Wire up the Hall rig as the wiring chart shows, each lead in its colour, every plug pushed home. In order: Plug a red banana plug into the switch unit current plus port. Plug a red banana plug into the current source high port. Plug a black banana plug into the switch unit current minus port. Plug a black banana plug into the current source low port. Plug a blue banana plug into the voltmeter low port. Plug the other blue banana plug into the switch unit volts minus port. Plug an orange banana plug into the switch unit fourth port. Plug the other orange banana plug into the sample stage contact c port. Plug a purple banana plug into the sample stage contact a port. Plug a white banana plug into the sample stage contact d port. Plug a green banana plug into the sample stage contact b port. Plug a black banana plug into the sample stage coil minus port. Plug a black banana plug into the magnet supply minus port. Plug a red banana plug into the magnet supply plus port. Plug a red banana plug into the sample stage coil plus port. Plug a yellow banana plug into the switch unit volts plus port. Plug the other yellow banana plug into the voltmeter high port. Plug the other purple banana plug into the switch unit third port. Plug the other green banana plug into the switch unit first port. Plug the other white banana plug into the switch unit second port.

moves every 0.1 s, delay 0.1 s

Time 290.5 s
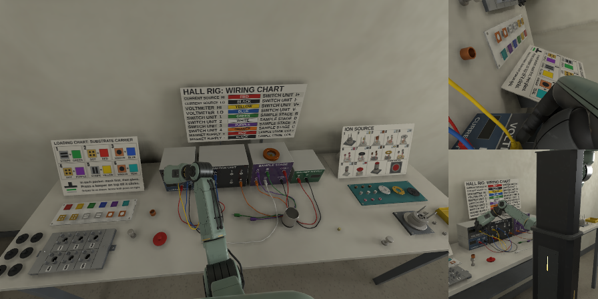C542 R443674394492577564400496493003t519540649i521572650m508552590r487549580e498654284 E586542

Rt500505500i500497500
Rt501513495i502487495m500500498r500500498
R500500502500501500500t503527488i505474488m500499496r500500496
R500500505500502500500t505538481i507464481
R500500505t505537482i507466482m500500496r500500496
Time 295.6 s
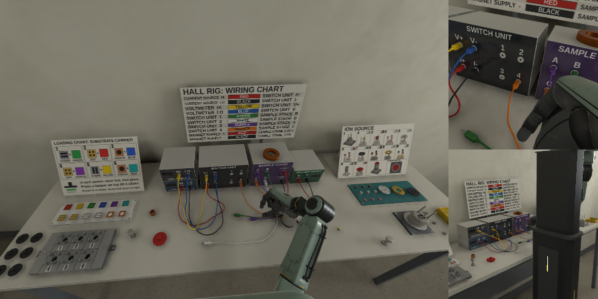C542 R545687356452588496493501600010t520536648i521577650m508553589r487549579e532664261 E586542

R503515499
hold
hold
hold
R492504503
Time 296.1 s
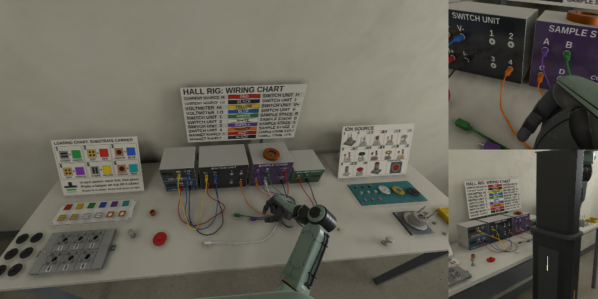C542 R547694355450587497497502600010t520536648i521577650m508553589r487549579e532664259 E586542

R484510506
R480516507500501500500
R481518506501501500500
R486518504
R492516501
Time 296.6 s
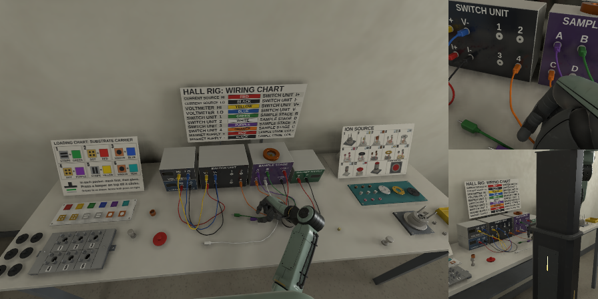C542 R540700358450587497497502600010t520536648i521577650m508553589r487549579e528665257 E586542

R496512500
R499508500
R500504500
hold
Rt499504499i500497499m500500499
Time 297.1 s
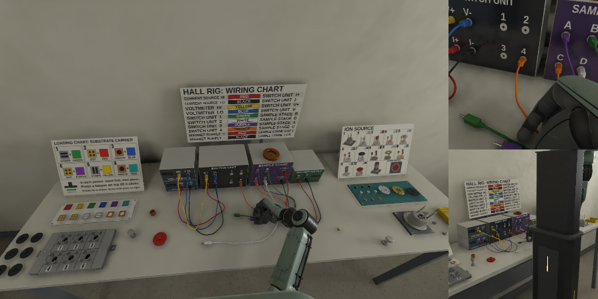C542 R537706359450587498497501600010t521536648i521577650m508553589r487549579e527666257 E586542

Rt500509498i501491498m500500496r500500497
Rt500515496i502486496r500500496
Rt500514496i502487496m500500496
Rt500512497i502489497m500500496r500500497
Rt499512497m500500496r500500497
